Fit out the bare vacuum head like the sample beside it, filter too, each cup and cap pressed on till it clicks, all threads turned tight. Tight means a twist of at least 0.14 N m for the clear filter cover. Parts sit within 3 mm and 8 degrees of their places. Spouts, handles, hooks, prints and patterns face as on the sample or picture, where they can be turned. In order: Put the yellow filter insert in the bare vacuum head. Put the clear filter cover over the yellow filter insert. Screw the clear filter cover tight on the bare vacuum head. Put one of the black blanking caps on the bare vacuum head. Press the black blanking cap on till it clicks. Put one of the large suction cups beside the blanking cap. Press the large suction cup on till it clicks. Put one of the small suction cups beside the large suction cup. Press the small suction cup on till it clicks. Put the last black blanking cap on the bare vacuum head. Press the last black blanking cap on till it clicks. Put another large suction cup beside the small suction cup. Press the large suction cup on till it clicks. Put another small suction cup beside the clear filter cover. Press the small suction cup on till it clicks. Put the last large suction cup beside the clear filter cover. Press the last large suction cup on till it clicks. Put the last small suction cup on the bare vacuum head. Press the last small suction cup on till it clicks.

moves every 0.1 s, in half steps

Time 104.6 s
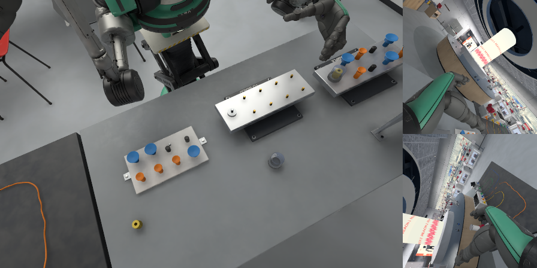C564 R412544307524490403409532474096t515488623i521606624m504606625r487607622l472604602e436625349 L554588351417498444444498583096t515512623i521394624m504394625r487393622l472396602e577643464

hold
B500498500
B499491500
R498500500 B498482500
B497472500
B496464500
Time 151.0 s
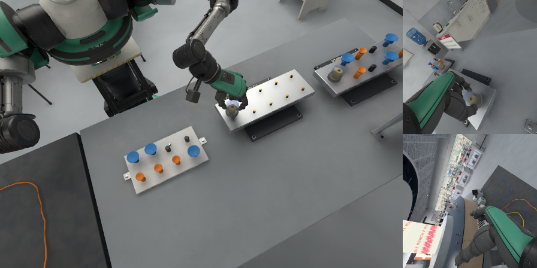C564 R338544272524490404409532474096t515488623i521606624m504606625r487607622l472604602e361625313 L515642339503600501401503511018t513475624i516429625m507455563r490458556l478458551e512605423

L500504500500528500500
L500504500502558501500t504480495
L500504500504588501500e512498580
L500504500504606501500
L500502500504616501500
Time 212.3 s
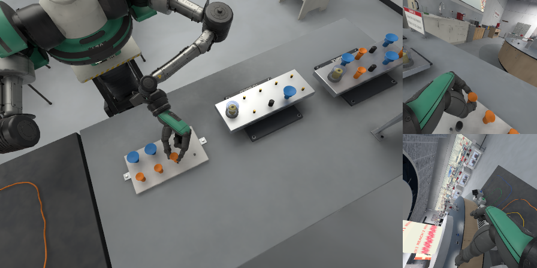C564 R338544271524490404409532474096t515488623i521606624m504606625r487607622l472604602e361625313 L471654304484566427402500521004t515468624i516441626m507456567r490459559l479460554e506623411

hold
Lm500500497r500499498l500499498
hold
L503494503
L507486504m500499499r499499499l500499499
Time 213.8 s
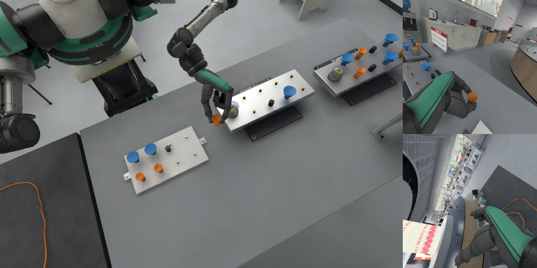C564 R338544271524490404409532474096t515488623i521606624m504606625r487607622l472604602e361625313 L506630324495566425400500507005t515468624i516441626m507455563r490457556l478458551e514611437

L605498556500490500500e499490584
L603502558498490499500e494488579
L603500558498490499500
L603500558500490500500
L605498556500490500500
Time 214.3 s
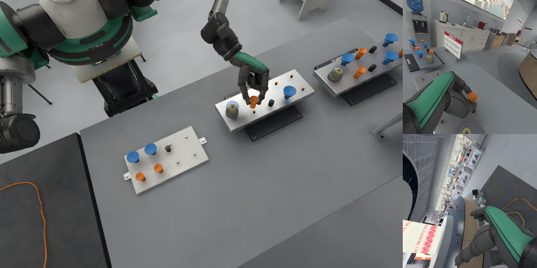C564 R338544271524490404409532474096t515488623i521606624m504606625r487607622l472604602e361625313 L533630338501566425400500498005t515468624i516441626m507455563r490457556l478458551e512609457

L605500556500488500500
L603500558500488500500
L603498558500490500500
L603500558500490500500
L603500556498490499500
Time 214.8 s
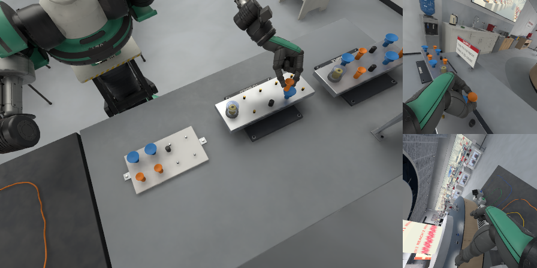C564 R338544271524490404409532474096t515488623i521606624m504606625r487607622l472604602e361625313 L559631352508566425401499489005t515468624i516441626m507455563r490457556l478458551e509607467

L594510551498492499500
L581524546500492500500
L557536533
L536544520
L516542508
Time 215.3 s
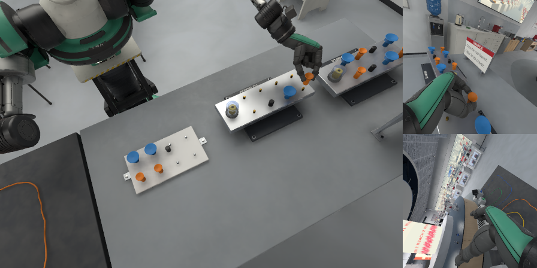C564 R338544271524490404409532474096t515488623i521606624m504606625r487607622l472604602e361625313 L575638361511566425401499485005t515468624i516441626m507455563r490457556l478458551e508607470

L505530503t503488496i503515494
L502516501
hold
L500502500
Lt500486496i501513495
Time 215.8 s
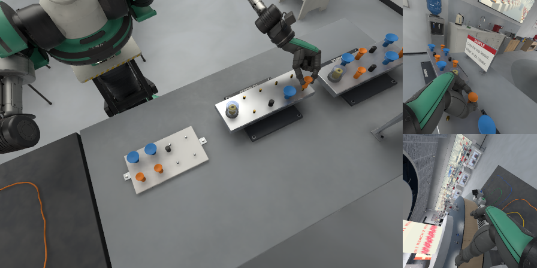C564 R338544271524490404409532474096t515488623i521606624m504606625r487607622l472604602e361625313 L576641361511566425401500485005t516469624i517442625m507455563r490457556l478458551e508607470

hold
hold
L499502502
L499508502
L499512502
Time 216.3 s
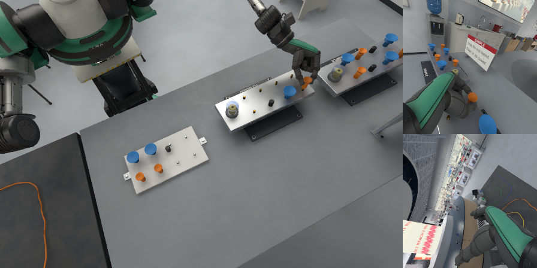C564 R338544271524490404409532474096t515488623i521606624m504606625r487607622l472604602e361625313 L575643361511566425401499485005t515469624i516442625m507455563r490457556l478458551e508607470

L499514502
L499514502
L499514502
L500508500
hold
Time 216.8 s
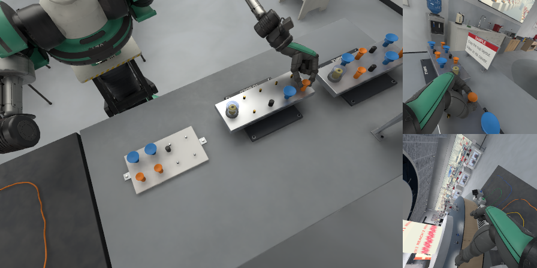C564 R338544271524490404409532474096t515488623i521606624m504606625r487607622l472604602e361625313 L576645362511566425401499485005t515469624i516442625m507455563r490457556l478458551e508608470

hold
hold
L499502502t501493499i501507498
L499504502t500501500i500501500
L499502502i500499500
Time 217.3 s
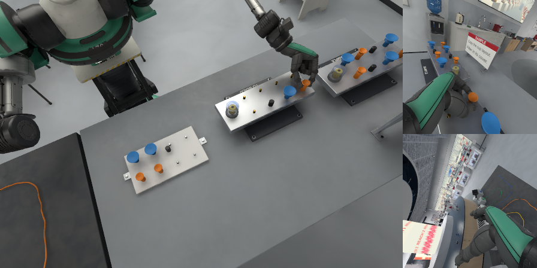C564 R338544271524490404409532474096t515488623i521606624m504606625r487607622l472604602e361625313 L576646362511566425401500485006t516469624i516441626m507455563r490457556l478458551e508608470

L499500504t500501500i500499500
L498498508t500502500i500498500
L497494510t500503500i500498500
L496490515t499503499i499497499
L495484519t499501500i499495500m500500502r500501502l500501501
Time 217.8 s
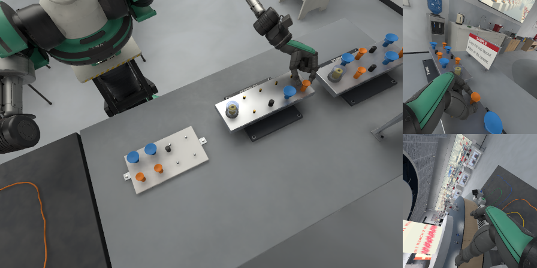C564 R338544271524490404409532474096t515488623i521606624m504606625r487607622l472604602e361625313 L575645364511566425401500485011t515473624i516438625m507455563r490457556l478458551e507607472

L496480515m500500504r500502506l501502505
L498474506t500498501i500502501m499501511r500502510l501503509
L500476492t500496500i500505500
L500482485t500495500i501507499
L500492484t500495500i501507499m500500502
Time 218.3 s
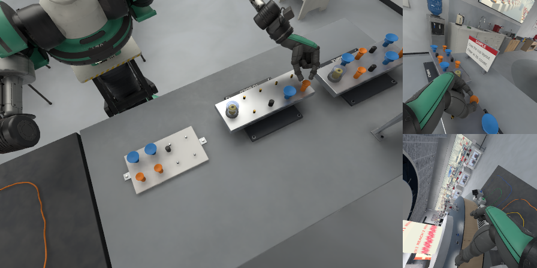C564 R338544271524490404409532474096t515488623i521606624m504606625r487607622l472604602e361625313 L575640364511566425401499485006t515469624i516440625m506456574r490460566l479461560e507606473

L501498488t500496500
L502504492t500496500i500504500
L501506496t500496500i500504500
L498510499t500496500
L498514499t500496500i500504500
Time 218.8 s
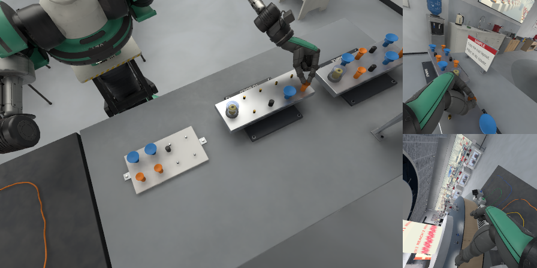C564 R338544271524490404409532474096t515488623i521606624m504606625r487607622l472604602e361625313 L575641362511566425401500485000t515463624i516446625m506456574r490460566l479461560e508607471

L500522500t500496500i500503500
L500530500t499496500
L502538501t497495500i500502500
L504546499t496498499i500502499
L506550500t496492497i502508497m500500498r500500499l500499499
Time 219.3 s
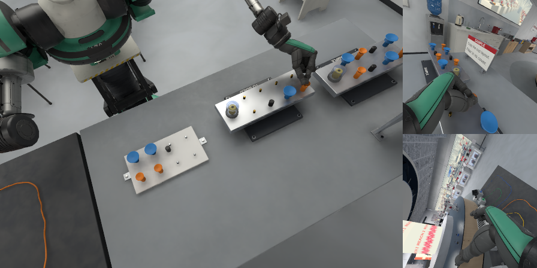C564 R336544272524490404409532474096t515488623i521606624m504606625r487607622l472604602e361625313 L574643363512564424401500485000t521460625i517450625m506456574r490460566l479461560e507607471

L507552498t495490496i502510496m500500497r500500497l501500497
L505552497t494488497i501508497m500500497
Lm500500497r500500497l501500497
Lt492490497i500505498m500500497r500500497
Lt493483494i502514494m500500497l500500498
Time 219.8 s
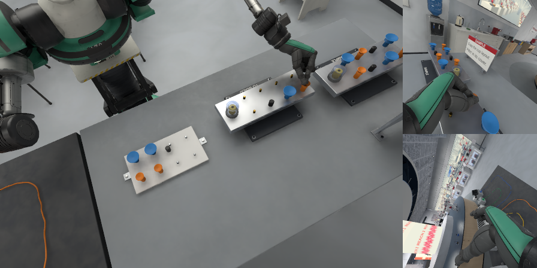C564 R336544272524490404409532474096t515488623i521606624m504606625r487607622l472604602e361625313 L575643363512563423401501485000t524460625i518452624m506456569r490460561l479461556e507607472

Lm500500497r500500497l500499498
hold
L501556496m500500497r500499497l501499498
Lm500500497l500499498
L501558496m500500497r500499498
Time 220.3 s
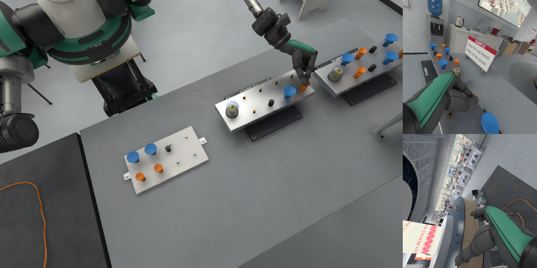C564 R336544272524489404409532474096t515488623i521606624m504606625r487607622l472604602e361625313 L575643363513563423401502485000t523461625i517453624m506456565r490459558l479460553e508607471

Lm500499498r500499498l500499498
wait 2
L501544496r500498499
L501530496
L501508496
L497486497i502513495
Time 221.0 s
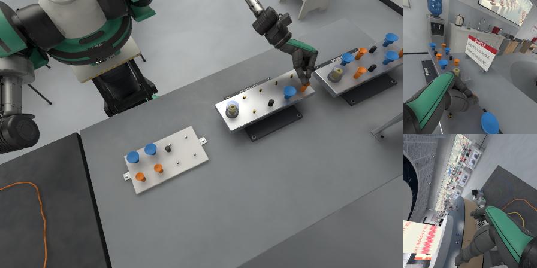C564 R337544272524490404409532474096t515488623i521606624m504606625r487607622l472604602e361625313 L575643363512564424401501485000t523461625i517453624m506455563r490457556l478459551e508607471

L485464496503504503500t494490496i501505498m500500502r500501502l500501501
L464448495500508500500t494504499i499491501m500501507r500501503l501501503
L433460487502514499500t493513499i496482500m500500508r500503508l501502507
L410484473502518499500t495515500i498482500m500500506r500502505l500501505
L399498459504522499500i498487500m500500505r500501503
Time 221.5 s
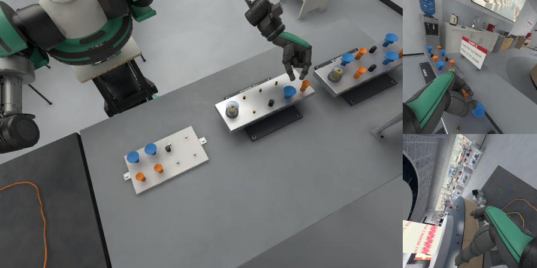C564 R337544272524490404409532474096t515488623i521606624m504606625r487607622l472604602e361625313 L563635360505566425400500493009t516470624i516437625m506456571r490460562l479461557e506605474

L396502456504522499500i499495500r500500502l500500502
L395500458504524499500
L395500458502524501500r500500502
L395500458502524501500r500500502l500500502
L395500458504522499500
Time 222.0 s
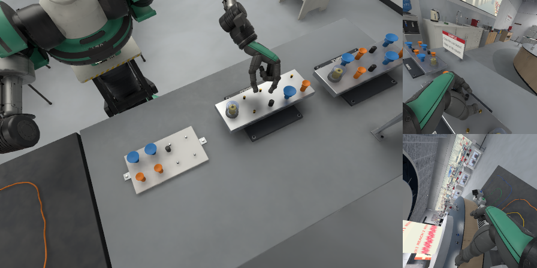C564 R338544272524490404409532474096t515488623i521606624m504606625r487607622l472604602e361625313 L536635349491568427401501513016t515475624i515432625m506456574r490460565l478461559e507606472

L397500459504522499500
L395500458504524499500e515504465
L395500458502524499500
L397496459502522499500
L395504458504522501500
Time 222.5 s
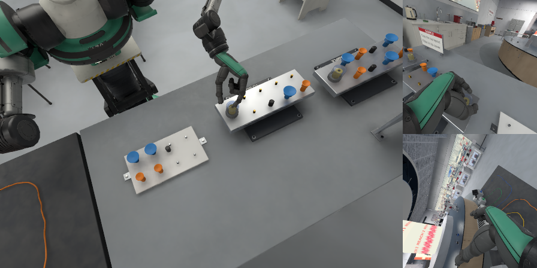C564 R338544271524490404409532474096t515488623i521606624m504606625r487607622l472604602e361625313 L512635340480570432405502530016t515475624i515432625m506456574r490460566l478461560e511608463

L395504458504520501500
L395512458502520499500e515512436
L399518459502522499500
L405532461504526499500
L412544465504526499500
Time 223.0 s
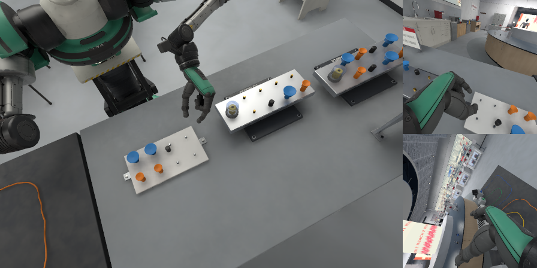C564 R338544271524490404409532474096t515488623i521606624m504606625r487607622l472604602e361625313 L486638330468573439412501547016t515475624i515432625m506456574r490460566l478461560e514612447

L425554470502522499500
L440554476502518501500
L459550483502514501500
L472544489502510501500
L485532494
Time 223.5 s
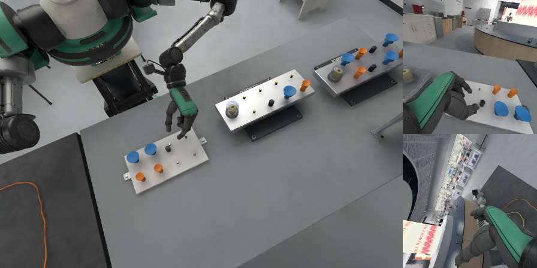C564 R338544271524490404409532474096t515488623i521606624m504606625r487607622l472604602e361625313 L469652323459574447421500562016t515475624i515432625m506456574r490460566l478461560e513618438

L494520498
L500510500
hold
hold
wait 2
L495506495
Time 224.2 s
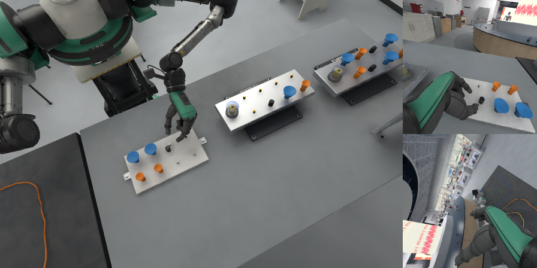C564 R338544271524490404409532474096t515488623i521606624m504606625r487607622l472604602e361625313 L469655323458574448421500562016t515475624i515432625m506456574r490460566l478461560e513620437

L489514487
L481522477e495510470
L478526472e493512465
L480524474e492514467
L483522479t500497500i500502500e492516473
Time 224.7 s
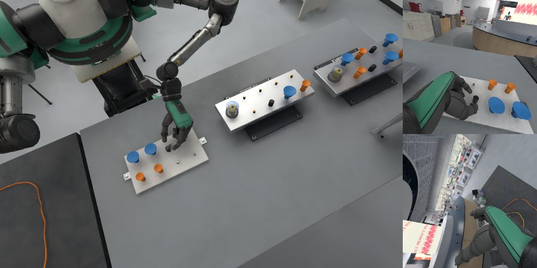C564 R338544271524490404409532474096t515488623i521606624m504606625r487607622l472604602e361625313 L465660318458574448422500562016t515475624i515432625m506456574r490460566l478461560e511622430

L488516484t500494500i500504500
L492508490i500504500
L497504497t500495500i500505500
Lt500496500i500505500
Lt499496500i500505500
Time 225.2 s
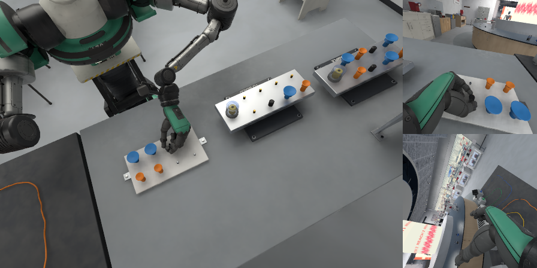C564 R338544271524490404409532474096t515488623i521606624m504606625r487607622l472604602e361625313 L463662316458574448421500562006t515468625i515438625m506456574r490460566l478461560e510624427

Lt500495500i501505500
Lt500498499i500502499
Lt501493497i501507497m500500499r500500499l501500498
L500496500t501488495i502512495m500500497r500500497
L500490500t501486495i502514495l501500497
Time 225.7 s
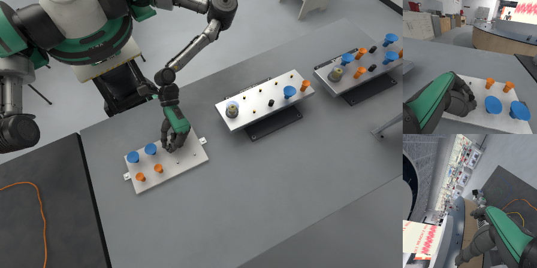C564 R338544271524490404409532474096t515488623i521606624m504606625r487607622l472604602e361625313 L463662316458574448421500562003t515466624i516440625m506456573r490460565l479461559e510624427

L500480500i502513496m500500497r500500497
L499474502t501492498i501508498m500500497r500500497l501500497
L499474502t501495499i501505499m500500497
L500480500m500500497r500500497l500500498
L500488500m500500497l500500498
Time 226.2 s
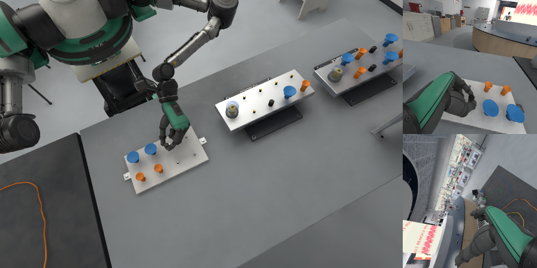C564 R338544271524490404409532474096t515488623i521606624m504606625r487607622l472604602e361625313 L463657316458574448421500562003t515466624i516440625m507456568r491460560l479461555e511622427

Lm500500497r499499498l500499498
hold
hold
L505490503500498500500
L511478507500494500500
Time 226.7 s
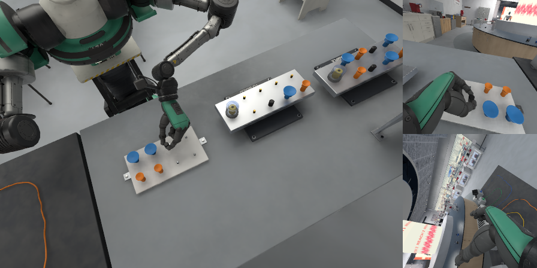C564 R338544271524490404409532474096t515488623i521606624m504606625r487607622l472604602e361625313 L463655316459574447421500561003t515466624i516440625m507456566r490459559l479460553e511622427

L523456514498488499500
L533440523500482500500e508470517
L549426533500474500500e512462526
L562422541500470500500t502494499i501506498r500499499l500499500e510462534
L576432549500468500500t502492498i501508497m500500499l500499499e508468548
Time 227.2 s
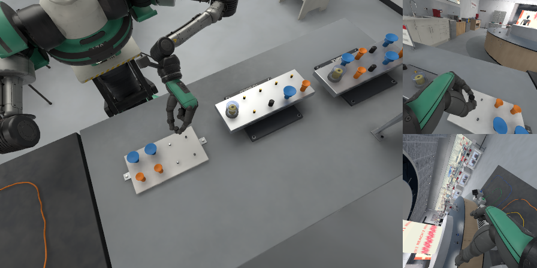C564 R338544271524490404409532474096t515488623i521606624m504606625r487607622l472604602e361625313 L475639323470574440410500544003t516466624i516440625m507456566r490459558l479459553e513615433

L587446554500466500500t502491497i501509497m500500498r500499498e506472557
L593466557500466500500t501489497i501510497r500499498l500500498e504478565
L597482558501468498500t501488496i501511496m500499498
L598492559501470498500t501490497i501510497r500499499
L600498559500470500500t501495498i501506498
